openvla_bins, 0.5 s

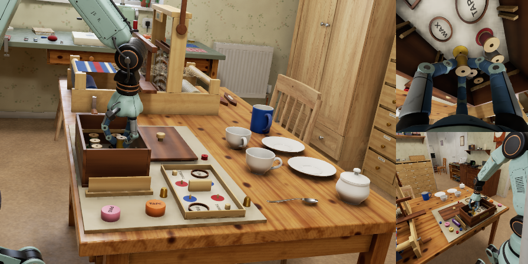R -213 22 1279, -17 87 47, -66 -45 60, 23, tips 0 -19 146, 18 10 146, -17 9 145. Base. Camera 524, 12 -94 -31

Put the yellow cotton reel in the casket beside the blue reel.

127 137 131 128 127 128 15 128 128 128 127 128 128 129 128 128 128 128 128
